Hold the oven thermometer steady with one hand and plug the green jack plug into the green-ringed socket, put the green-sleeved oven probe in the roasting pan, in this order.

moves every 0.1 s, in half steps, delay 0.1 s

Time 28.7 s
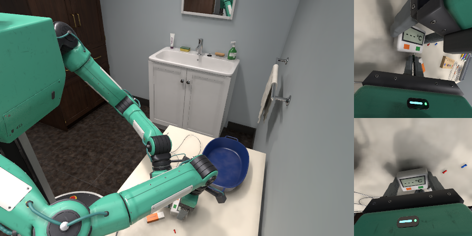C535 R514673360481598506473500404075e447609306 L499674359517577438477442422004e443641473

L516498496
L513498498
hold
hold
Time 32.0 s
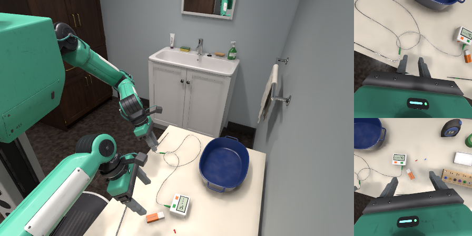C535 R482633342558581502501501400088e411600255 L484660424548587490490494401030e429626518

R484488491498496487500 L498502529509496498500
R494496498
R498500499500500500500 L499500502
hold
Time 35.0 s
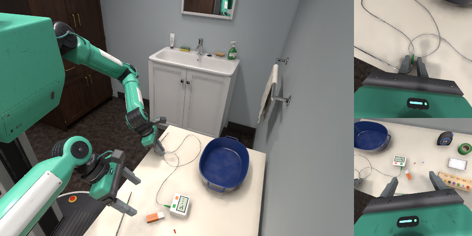C535 R479631340564577502504500400088e408600253 L491676429550586496491500400021e436620519

hold
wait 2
L498498501500500500479
hold
hold
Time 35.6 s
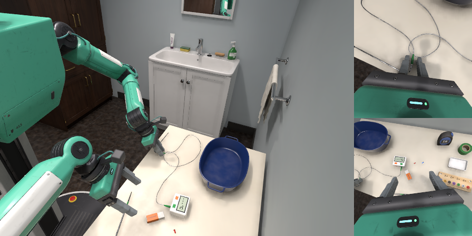C535 R479631340564577502504500400088e408600253 L491676429550586496491500400006e436620520

hold
hold
hold
L498482499
L498462499
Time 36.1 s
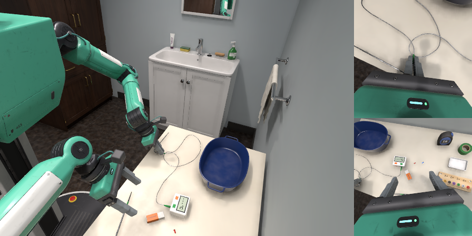C535 R479631340564577502504500400088e408600253 L491676429550586496491500400005e436620520

L501436498
L505420497
L518414489500502500500
L533422478
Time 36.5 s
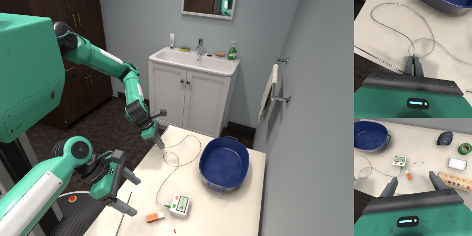C535 R479631340564577502504500400088e408600253 L492662428550586496491500400005e440616520

L561438461500504500500e558488457
L583456449500506500500
L596472442500506500500
L599484439501506498500
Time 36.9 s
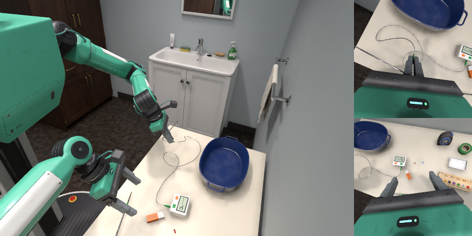C535 R479631340564577502504500400088e408600253 L507651419549587494488500401005e452615509

L599490439499506498500
L599490439499506498500
L601490440499506498500
L601492438500506500500
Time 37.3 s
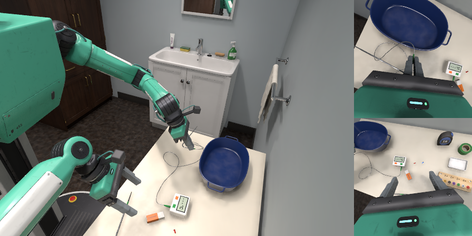C535 R479631340564577502504500400088e408600253 L528649407549587492483500401005e463614493

L601494440500506500500
L596496442499506498500
L580512454
L561530468499502498500
